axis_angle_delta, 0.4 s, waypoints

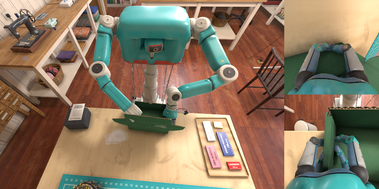R 440 -109 927, -45 -16 -88, 61 66 -44, 14, tips 0 -11 120, 17 0 120, 0 17 119, -11 0 120. L 509 123 923, 46 -3 -89, 67 67 32, 12, tips 0 7 120, 7 0 120, 0 -18 120, -19 0 121. Base. Camera 831 6 1683, -58 -6 -81, -8 100 -2

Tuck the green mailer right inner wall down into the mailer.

right position: 3.8 -0.4 -0.1; rotation: 0.11 0.32 0.94 3.4; gripper: 0.0; thumb: 0.0 0.4 -0.3; index: -0.6 0.0 -0.3; middle: 0.0 -0.4 -0.1; ring: 1.0 0.0 -0.6
left position: 2.5 -0.1 -0.3; rotation: 0.10 -0.04 0.99 3.8; gripper: 0.0; thumb: 0.0 -0.8 -0.5; index: -1.1 0.0 -0.6; middle: 0.0 0.7 -0.3; ring: 0.9 0.0 -0.4
base: 0.0 0.0 0.0
